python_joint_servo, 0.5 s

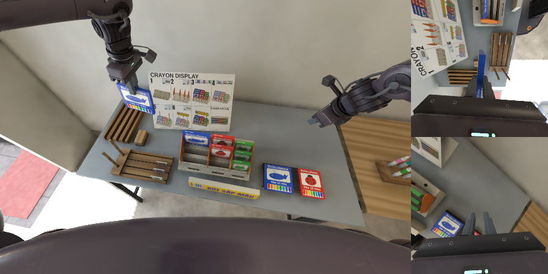R joints 100 80 -105 107 -64 -10 80, 512 -399 290, 39 0 -92, 52 -82 22, 18. L joints 120 28 -127 78 -78 24 28, 581 249 371, 3 11 -99, -97 26 0, 12. Torso joints 876. Base. Head 0 57. Camera 127 -1 773, 54 0 -84, 0 -100 0
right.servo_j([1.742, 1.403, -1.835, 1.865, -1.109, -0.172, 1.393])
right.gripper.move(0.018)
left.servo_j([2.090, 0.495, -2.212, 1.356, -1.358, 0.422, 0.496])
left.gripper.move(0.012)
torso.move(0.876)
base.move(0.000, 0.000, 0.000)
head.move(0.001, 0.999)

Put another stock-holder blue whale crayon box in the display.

right.servo_j([1.740, 1.386, -1.836, 1.856, -1.110, -0.173, 1.400])
left.servo_j([2.082, 0.490, -2.218, 1.335, -1.355, 0.428, 0.482])
left.gripper.move(0.000)
base.move(-0.065, -0.073, 0.086)
